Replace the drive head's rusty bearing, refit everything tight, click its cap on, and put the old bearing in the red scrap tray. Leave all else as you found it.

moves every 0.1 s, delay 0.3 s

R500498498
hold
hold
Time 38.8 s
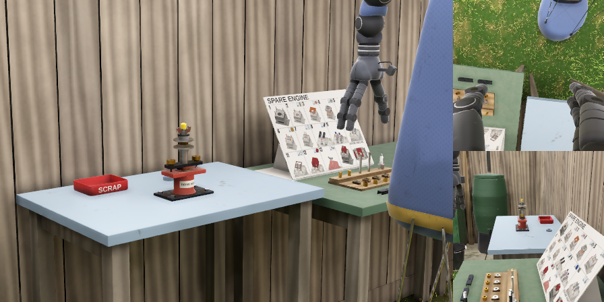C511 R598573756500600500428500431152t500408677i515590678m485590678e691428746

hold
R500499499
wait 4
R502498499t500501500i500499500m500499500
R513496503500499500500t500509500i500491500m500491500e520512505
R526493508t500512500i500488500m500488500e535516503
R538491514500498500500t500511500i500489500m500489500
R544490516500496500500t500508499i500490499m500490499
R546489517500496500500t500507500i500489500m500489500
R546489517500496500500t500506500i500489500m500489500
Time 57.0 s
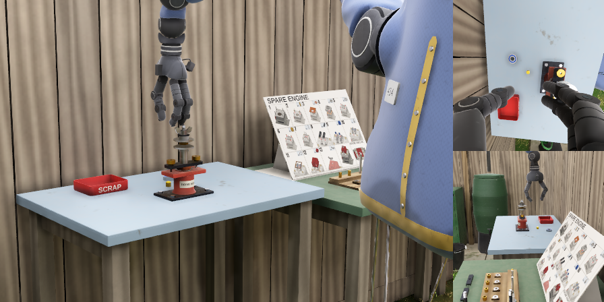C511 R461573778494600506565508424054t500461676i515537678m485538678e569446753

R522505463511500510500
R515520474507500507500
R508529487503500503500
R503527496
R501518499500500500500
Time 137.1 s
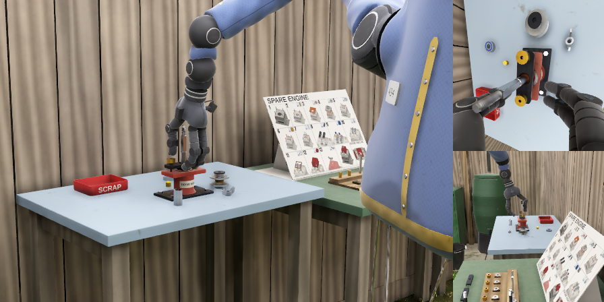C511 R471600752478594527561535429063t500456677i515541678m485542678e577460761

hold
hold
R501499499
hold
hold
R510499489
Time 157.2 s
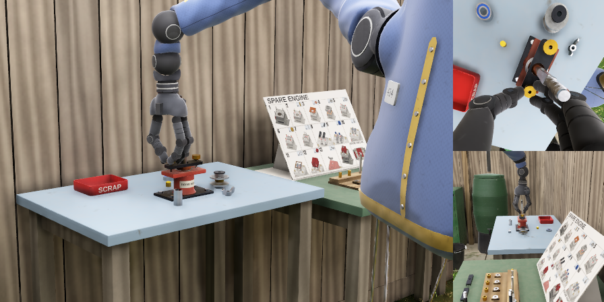C511 R463599751503600498588497453011t500482677i515518678m485513677e560466761

hold
Ri500488496
R502498501500498500500
R503498502500492500500
R503498502501487500500
R503498502501485500500i500486495
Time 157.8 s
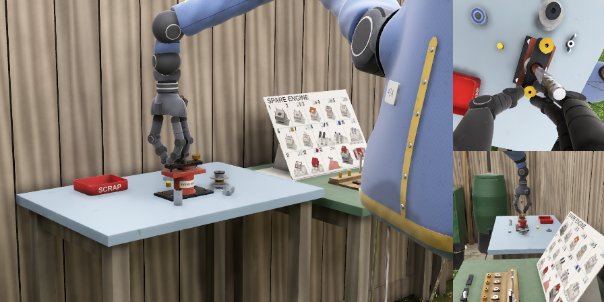C511 R463599752503600498582496443012t500482677i515518678m485513677e561467762

R503497502500487500500
R503497502500493500500
R502496502
R502495501
R502494501
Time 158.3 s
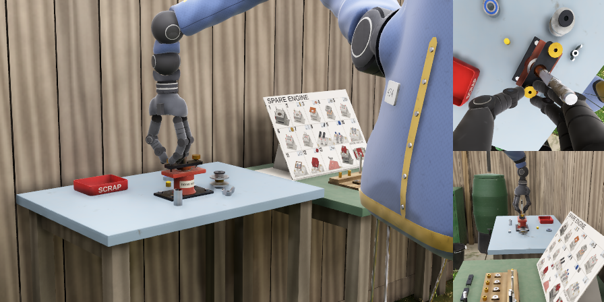C511 R463599752503600498592496461011t500482676i515516678m485515677e560465761

R502492501
R502490501
R502491500
R501494500
hold
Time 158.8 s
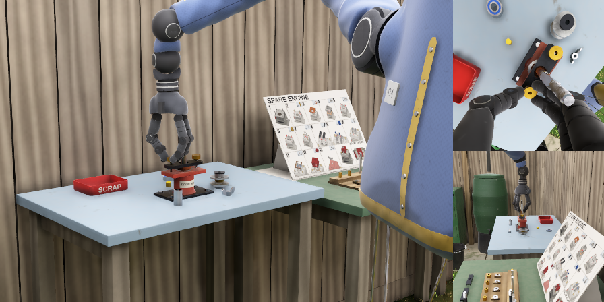C511 R463597752503600498593496463011t500482676i515515678m485516677e560465761

hold
hold
R502497499
hold
hold
hold
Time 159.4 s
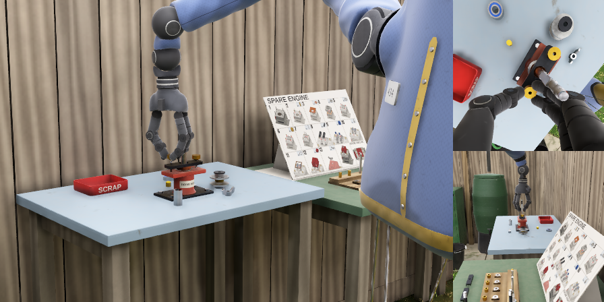C511 R463596752503600498593496463011t500482676i515515678m485516677e560464760

hold
R501491499
R503485497500501501500
R509490491500504501500
R516502484500507500500
R522514477500512500500
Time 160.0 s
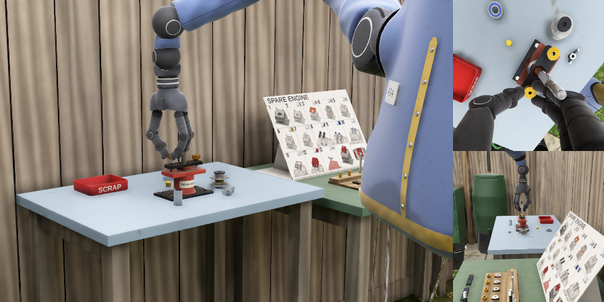C511 R463595752503600498593496463011t500482676i515515678m485516677e561463760

R526522472500517500500
R527525470500519500500
R528526470499520500500
R526530473499518500500
R522533478499515500500
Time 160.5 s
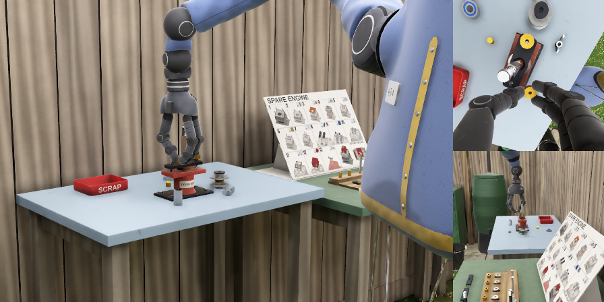C511 R472598743502600498585497447011t500482676i515515678m485516677e567463761

R514532486500509499500
R506527494500504499500
R502519498
R502511499
R502504499500500501500
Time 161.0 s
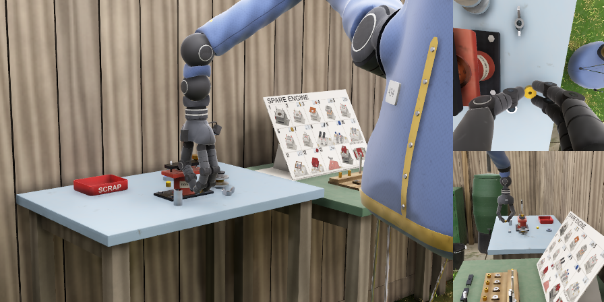C511 R483616731502600498566497425011t500482676i515515678m485516677e567469764

hold
Rt500511496m500494498
hold
hold
hold
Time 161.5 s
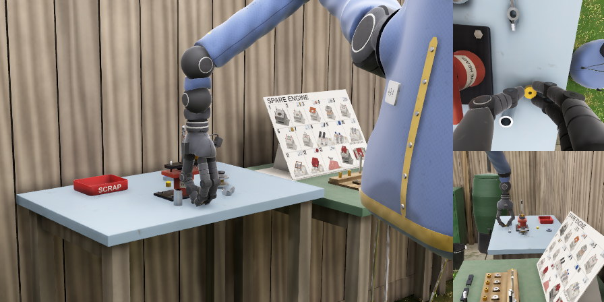C511 R483622730502600497565497424011t500482676i515515678m485516677e565473765

R500498499
R500499499
hold
hold
R501498500
hold
